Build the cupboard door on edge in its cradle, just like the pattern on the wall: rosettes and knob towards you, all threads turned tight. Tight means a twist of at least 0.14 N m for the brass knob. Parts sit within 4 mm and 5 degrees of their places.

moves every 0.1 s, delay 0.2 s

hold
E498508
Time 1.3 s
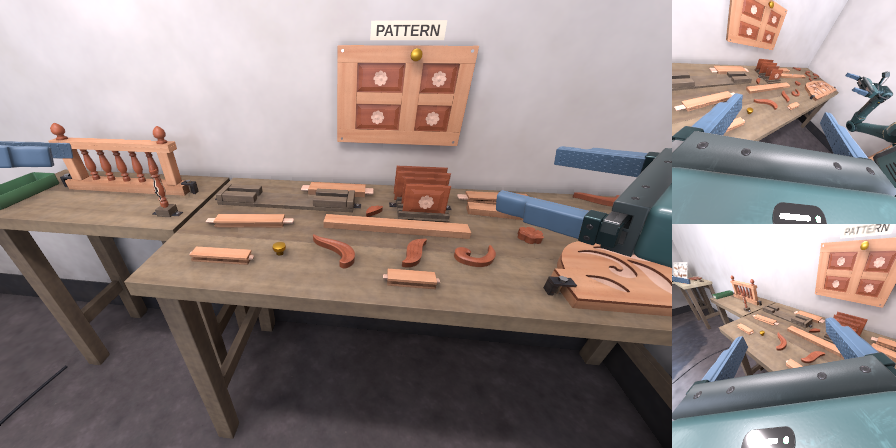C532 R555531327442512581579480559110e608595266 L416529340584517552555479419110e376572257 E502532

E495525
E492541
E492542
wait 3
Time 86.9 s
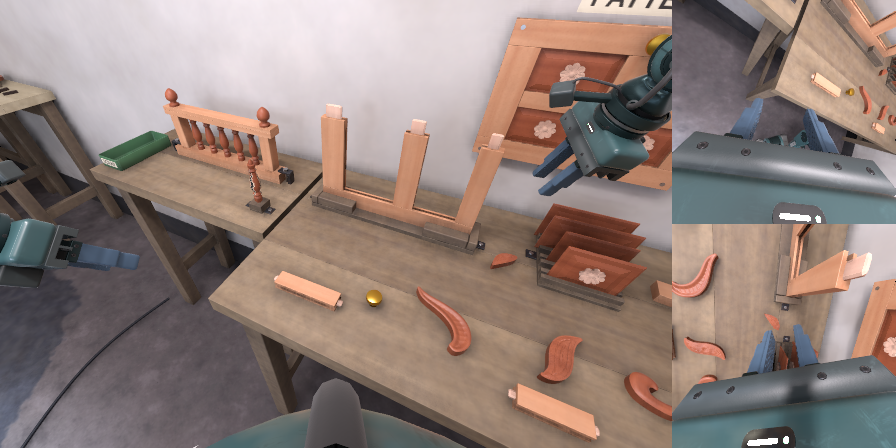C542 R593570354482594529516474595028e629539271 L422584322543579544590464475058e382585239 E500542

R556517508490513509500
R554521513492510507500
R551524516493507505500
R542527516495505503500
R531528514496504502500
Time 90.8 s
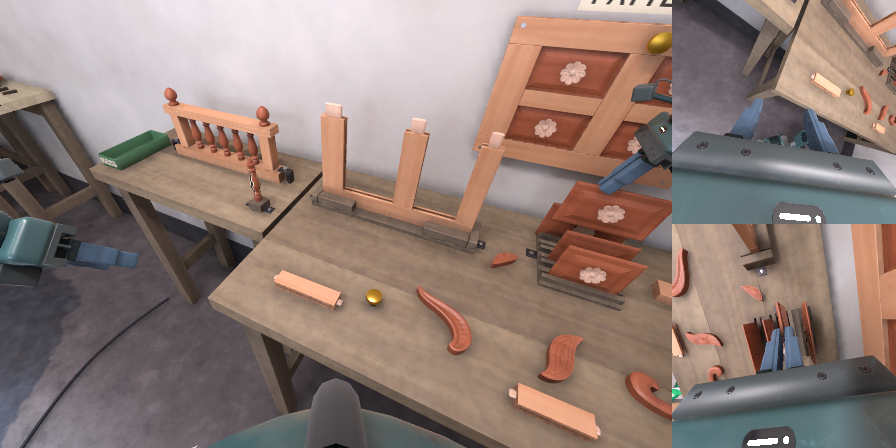C542 R625572364470594515543499590005e619534286 L422583322543579544590464475058e382585239 E500542

R466446497
R457453496499499500500
R451459496499499500500
R445467495
R442473495499500499500
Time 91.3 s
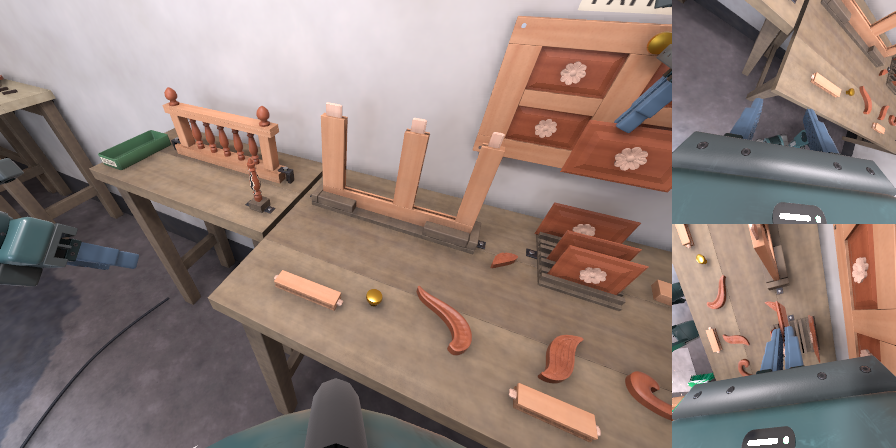C542 R608545363471595513543500590005e615523288 L422583322543579544590464475058e382585239 E500542

R440478494
R438481494499500500500
R437486494
R436489494499499500500
R436492494499499500500
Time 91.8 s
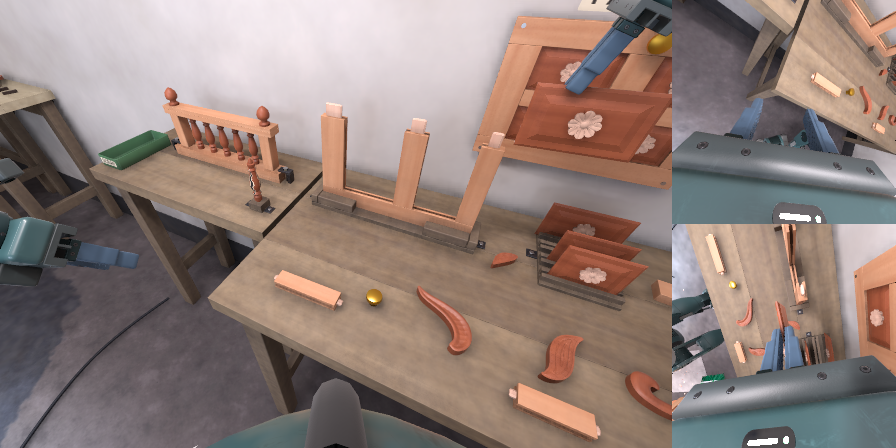C542 R578532359472595512543501590005e609519292 L422583322543579544590464475058e382585239 E500542

R436494494499500500500
R436496494e475491515
R436498494499500500500e472490514
R439499494
R445500495
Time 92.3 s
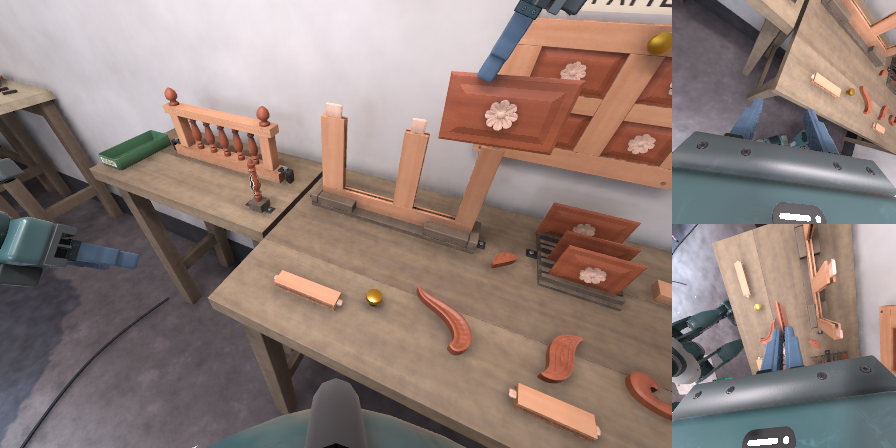C542 R544529356473596511543502590005e596515300 L422584322543579544590464475058e382585239 E500542

R457499496
R471500497
R486500498
R496500500
hold
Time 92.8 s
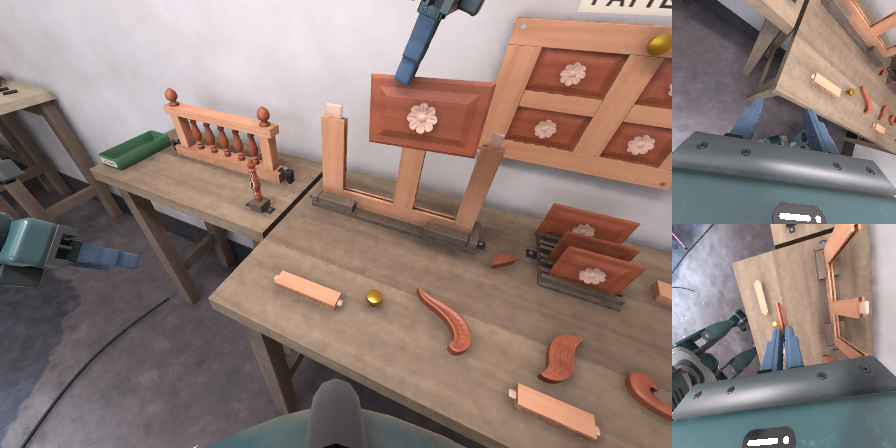C542 R522529353473596510543502590005e585513304 L422584322543579544590464475058e382585239 E500542

hold
B501500500
B508503500
B521508500
B536514501
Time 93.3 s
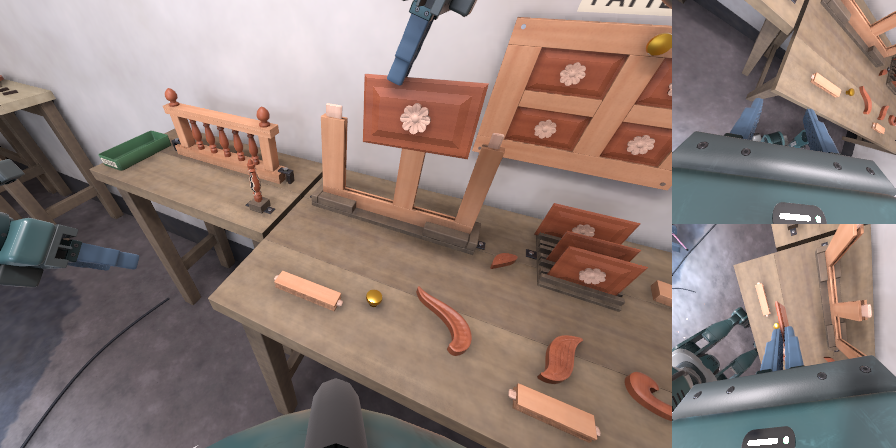C542 R521529354473596510543502590005e585513305 L422583322543579544590464475058e382585240 E500542

B548518501
B554520501
B555521500
B550519501
B541516501
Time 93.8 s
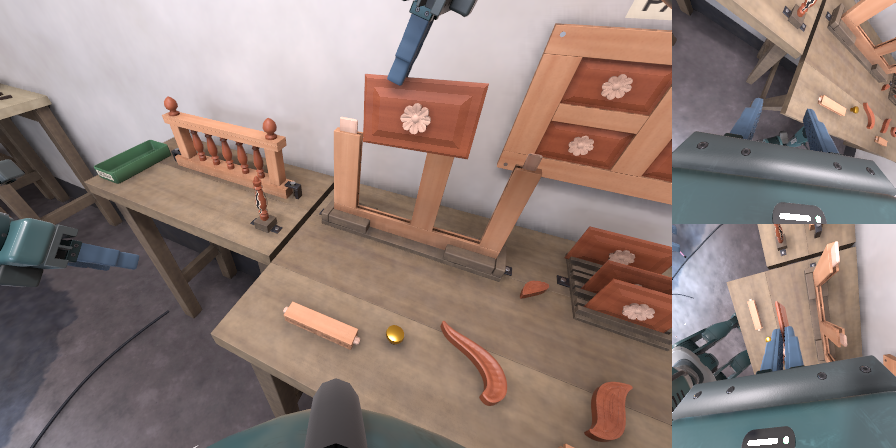C542 R521529354473596510543502590005e585513304 L422584322543579544590464475058e382585239 E500542

B528511501
R501499498500500500500 B512505500
hold
R501498497
hold
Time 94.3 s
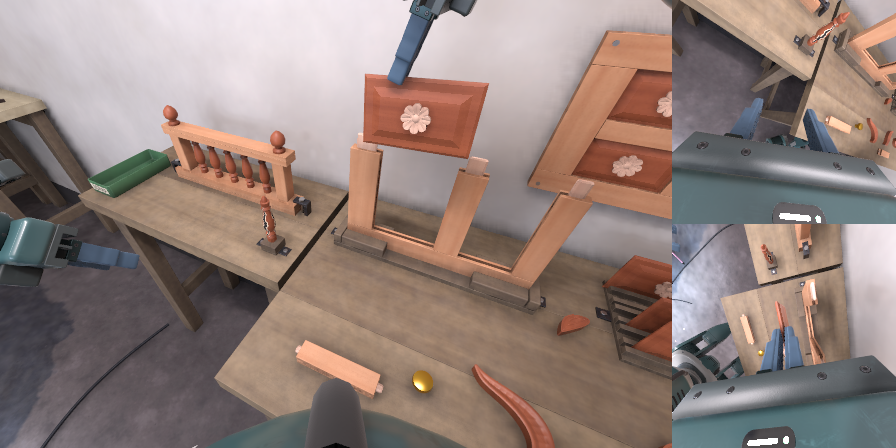C542 R521529354473596510542503591005e585513304 L422584322543579544590464475058e382585239 E500542

hold
hold
hold
R503500506
R506500514
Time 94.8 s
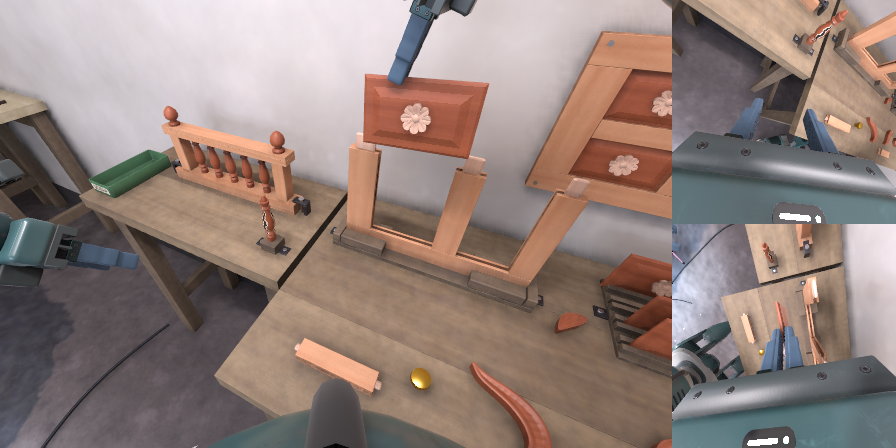C542 R521529354473596510542503590005e585513304 L422584322543579544590464475058e382585239 E500542

R510500524500500499500
R513500530
R514502531
R512505527
R507510516
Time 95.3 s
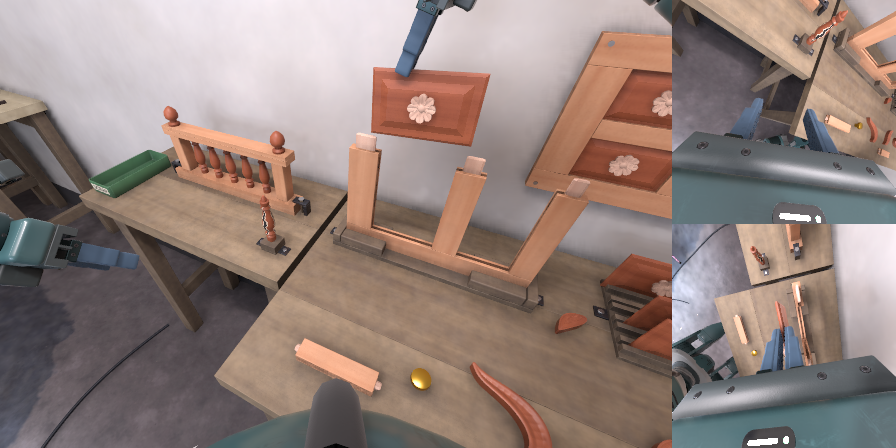C542 R526529365474596509542503591005e579512306 L422584322543579544590464475058e382585239 E500542

R502513506501501499500
R501510501
hold
hold
hold
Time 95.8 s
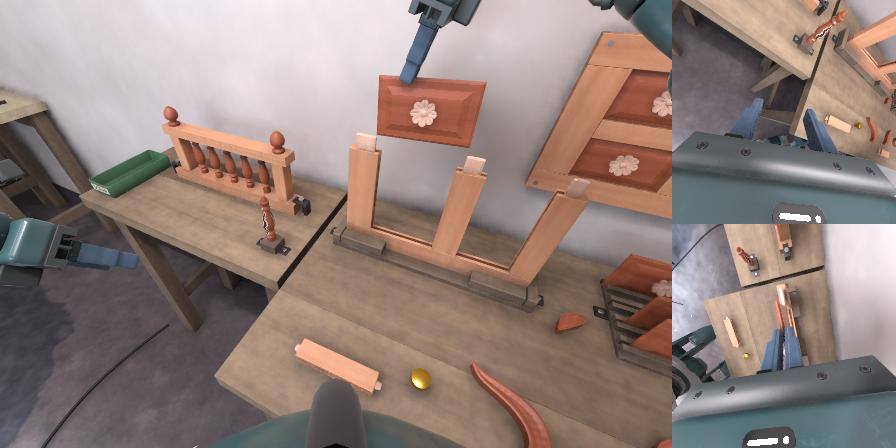C542 R528534370474596511543502590005e578514307 L422584322543579544590464475058e382585239 E500542

hold
hold
hold
R499500499
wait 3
R501498499
R502497499
R502499499
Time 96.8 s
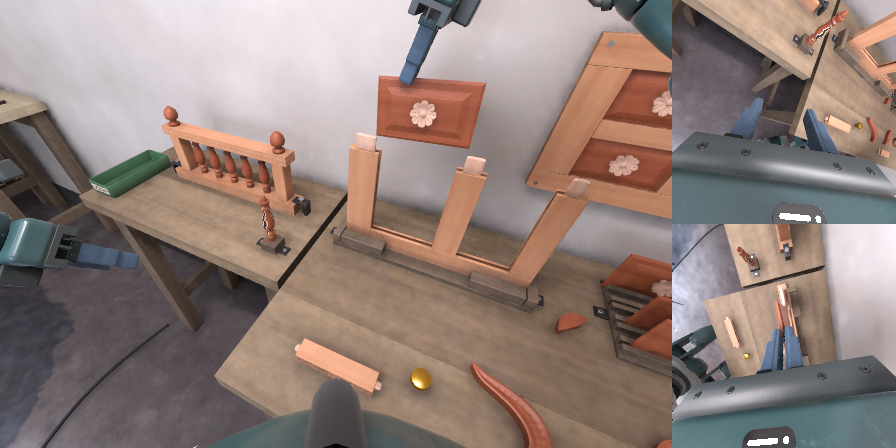C542 R528533369474596510543502590005e578514307 L422584322543579544590464475058e382585239 E500542

R501504500
R500507500
R500507500
R498504501
R497502501
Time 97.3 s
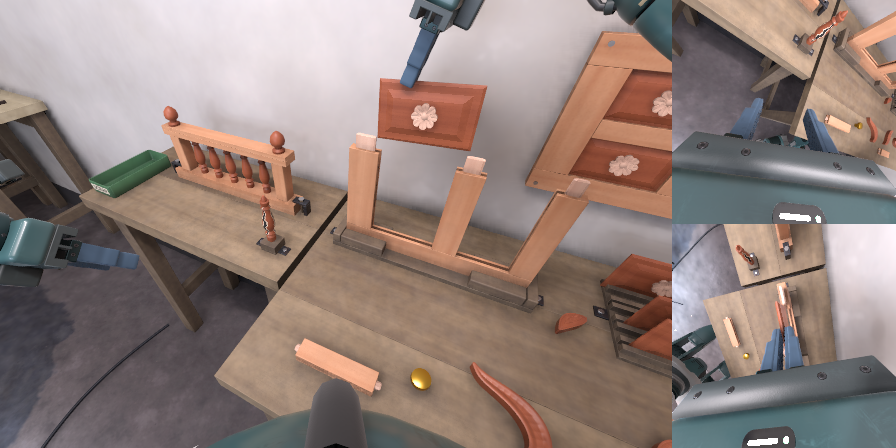C542 R528535369474596511543502590005e579515307 L422584322543579544590464475058e382585239 E500542

R497502501
R499503500
R500503500500500501500
R501504500
R503507499501500503500
